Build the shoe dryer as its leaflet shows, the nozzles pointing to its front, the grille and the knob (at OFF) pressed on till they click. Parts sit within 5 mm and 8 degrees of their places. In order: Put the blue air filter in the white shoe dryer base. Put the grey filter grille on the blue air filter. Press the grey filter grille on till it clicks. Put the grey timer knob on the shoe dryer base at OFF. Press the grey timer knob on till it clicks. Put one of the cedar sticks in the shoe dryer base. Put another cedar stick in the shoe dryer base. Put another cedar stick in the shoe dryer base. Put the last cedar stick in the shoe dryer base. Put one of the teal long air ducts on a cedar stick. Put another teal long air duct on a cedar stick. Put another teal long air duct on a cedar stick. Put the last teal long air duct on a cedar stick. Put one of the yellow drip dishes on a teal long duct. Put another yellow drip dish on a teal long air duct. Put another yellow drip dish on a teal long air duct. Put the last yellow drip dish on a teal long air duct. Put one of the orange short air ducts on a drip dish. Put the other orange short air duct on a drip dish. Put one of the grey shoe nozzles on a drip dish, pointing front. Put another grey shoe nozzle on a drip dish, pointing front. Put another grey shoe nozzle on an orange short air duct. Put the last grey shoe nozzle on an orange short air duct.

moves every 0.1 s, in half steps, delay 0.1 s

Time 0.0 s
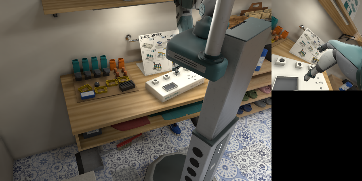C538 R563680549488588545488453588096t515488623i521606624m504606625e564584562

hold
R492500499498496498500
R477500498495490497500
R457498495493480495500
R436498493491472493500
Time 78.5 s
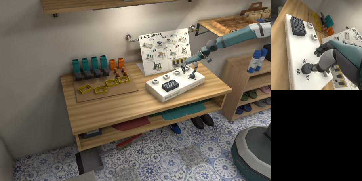C538 R595709576500600500402500522044t516518624i524577625m507576625e703622556

R503486504
R506476511500502500500t500505500i500495500m500495500
R516478534500506500500
R526488558500510500500i500498500m500498500
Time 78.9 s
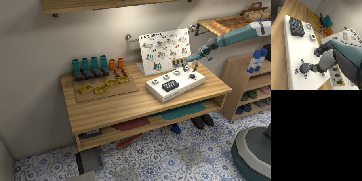C538 R596706578500600500403500523039t515520624i524574625m507574625e704620556

R535502573500512500500t501517497i499492499m500492498
R538510579500514500500t500505499i500497499m500496499
R536514577500512500500t499497500i500500501m500501500
R532512569500510498500i500503501m500504501
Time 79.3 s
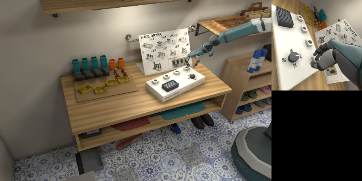C538 R604707595500600500406500533026t516528623i524569625m507569624e708617563

R526508554500508498500
R516506536500506500500
R509504519
R503502508
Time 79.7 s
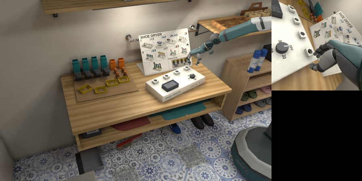C538 R608708603500600500407500537033t515523624i523571626m507571625e710616567

hold
hold
R500500500
B503500500
B509500500
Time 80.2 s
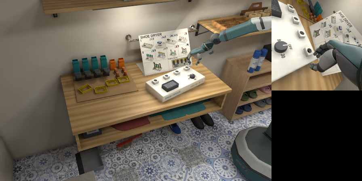C538 R608708604500600500407500537033t515523624i523571626m507571625e709617567

B516500500
B523500500
B530500500
B536500500
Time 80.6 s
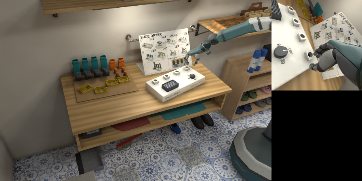C538 R603708601500600500407500537033t515523624i523571626m507571625e704616564

B541500500
B546500500
B551500500
B556500500
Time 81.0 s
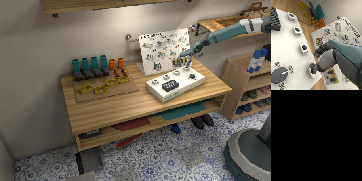C538 R584708594500600500407500537033t515523624i523571626m507571625e683617556

B561500500
B565500500
B567500500
B569500500
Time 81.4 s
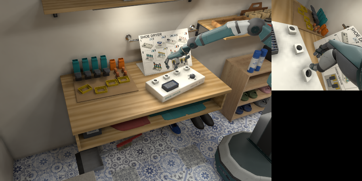C538 R563708585500600500407500537033t515523624i523571626m507571625e664617548

B572500500
B573500500
B574500500
B574500500
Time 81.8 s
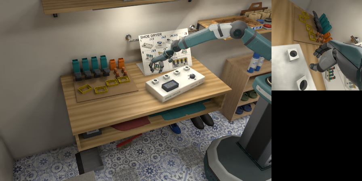C538 R530709572500600500407500537033t515523624i523571626m507571625e628617534

B573500500
B572500500
B570500501
B568500501
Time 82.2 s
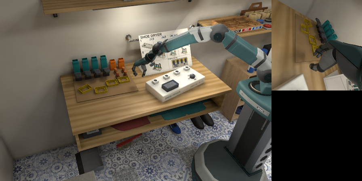C538 R501708561500600500407500537033t515523624i523571626m507571625e599617522

B565500500
B562500500
B557500500
B553500500
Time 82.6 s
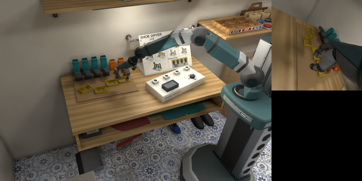C538 R475708550500600500407500537033t515523624i523571626m507571625e574617512

B548500500
B543500500
B537500500
B531500500
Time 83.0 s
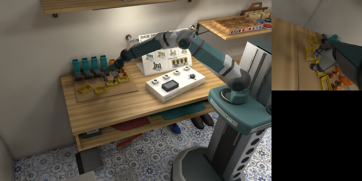C538 R459709543500600500407500537033t515523624i523571626m507571625e560617506

B525500500
B518500500
B511500500
B505500500
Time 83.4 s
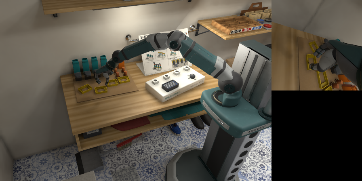C538 R447709539500600500407500537033t515523624i523571626m507571625e549617502

hold
hold
R514500512500502500500
R529502527500506500500
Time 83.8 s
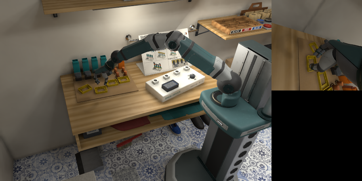C538 R447708539500600500407500537033t515523624i523571626m507571625e549617502

R545504547500510500500
R555506561500512500500
R558506575500514500500
R555506584500516500500
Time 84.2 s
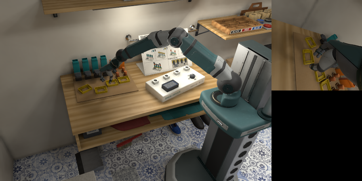C538 R456709548500600500410500543033t515523624i523571626m507571625e552613505

R547508593500518500500
R538508599500516500500
R528508601500516498500
R520506602500514500500
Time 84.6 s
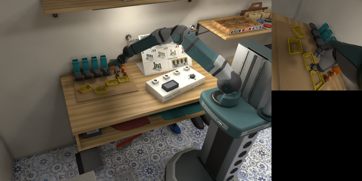C538 R466711567500600500416500554033t515523624i523571626m507571625e556614513

R513508597500514500500
R507510586500512500500
R504518558
R501526530
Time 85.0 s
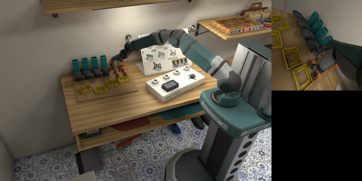C538 R468713587500600499422501562033t515523624i523571626m507571625e556624522

R502518512
hold
R500498500500500502500
hold
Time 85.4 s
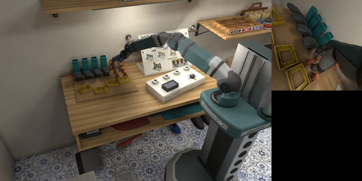C538 R469716591501600500422500563033t515523624i523571626m507571625e556628524

R500502500
R500516500
R498530500
R498534500500502502500
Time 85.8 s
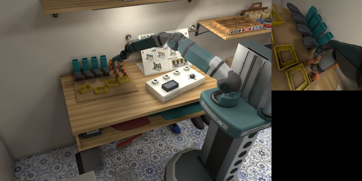C538 R468718591500600500422500563033t515523624i523571626m507571625e555630525

R500530500
R502516500500500500500
R500506500
hold
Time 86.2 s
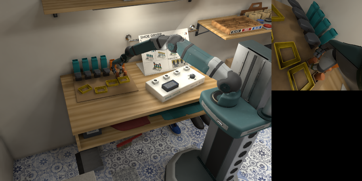C538 R468723591500600500423500564033t515523624i523571626m507571625e555632525

hold
Rt500505500i500493499m500494500
Rt500511500i500487499m500488500
Ri500489500m500488500
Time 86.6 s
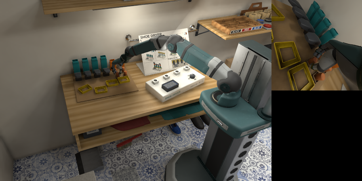C538 R468724591500600500423500563023t515527624i524564625m507566625e555632525

Rt500508500i500496500m500495500
Rt501501500i500501500
Rt501507498i499498499m500497498
Rt501512496i499494498m499494497
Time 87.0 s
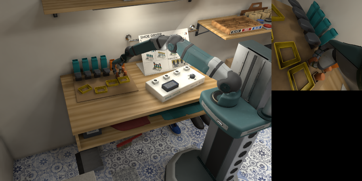C538 R468723591500600500423500563016t515530624i524562625m507562626e555632525

Rt501514495i499493497m499493496
Rt501515496i499491498m499491497
Rt501514496i499492498
hold
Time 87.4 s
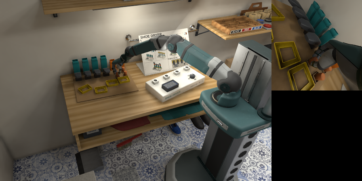C538 R468724591500600500423500563014t515531624i524560625m506561625e555632525

hold
R500480500
R500456500
R506432499
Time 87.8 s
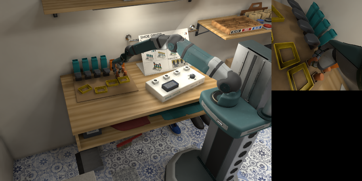C538 R468721591500600500423500563014t515531624i524560625m506561626e555631525

R516420501500502500500
R549436504498508500500
R584464506498512500500
R603484508498516500500
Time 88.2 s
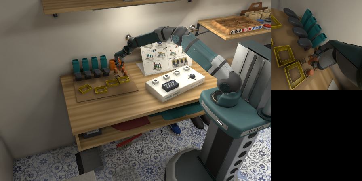C538 R478707592499600500426499567014t515531624i524560625m506561626e562615523

R607492508498516500500
R609496507498516500500
R609496509498518500500
R609494509498518500500t500514496
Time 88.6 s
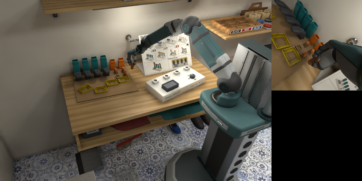C538 R498705593498600499434499575014t515531624i524559625m506561626e571605522

R609494509498518500500
R611494509498518500500
R611496509498516498500
R609496509500516498500
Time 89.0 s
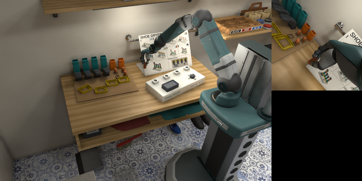C538 R524704594496600498446500584014t515531624i524559625m506561626e584594519

R609494509500518500500
R611494509500518498500
R611494509500518498500
R610494511500518498500
